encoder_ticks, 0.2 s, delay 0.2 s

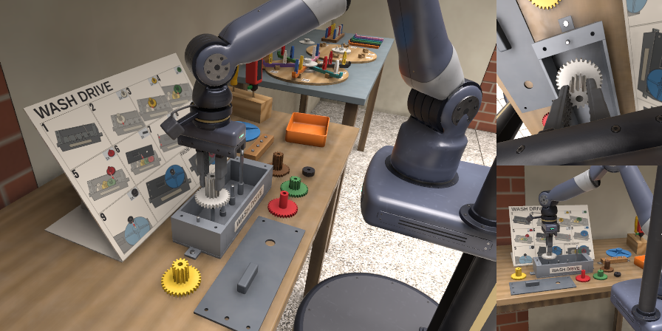R joints -44 43 73 0 64 -46, 431 357 119, 0 0 -100, 100 0 0, 22. Torso joints 496. Base. Camera 154 855 493, 33 -79 -51, -91 -41 4
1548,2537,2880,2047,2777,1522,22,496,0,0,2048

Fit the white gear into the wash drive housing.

1548,2550,2889,2047,2754,1522,0,496,0,0,2048
